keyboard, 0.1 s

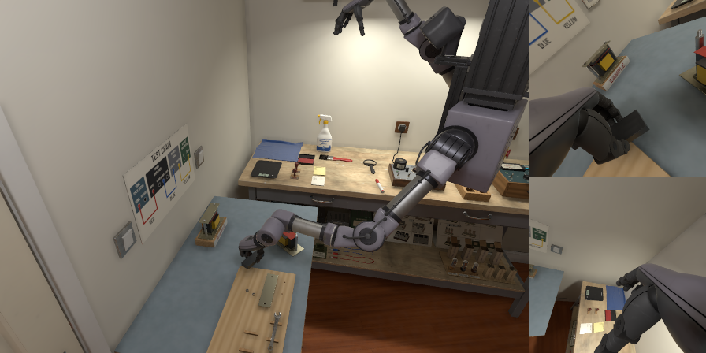R 343 130 1395, 0 100 0, -74 0 67, 96, tips 15 -12 123, 26 105 124, 5 106 125, -16 106 122, -40 102 103. L -60 897 914, 0 100 0, 77 0 -64, 30, tips 14 -26 124, 23 -70 125, 5 -70 125, -11 -40 59, -27 -38 54. Base. Camera 1857, -1 50 87, 100 2 0

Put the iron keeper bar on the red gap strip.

L> d6 r6 w6 q4 x15 ring 0 -1 -1
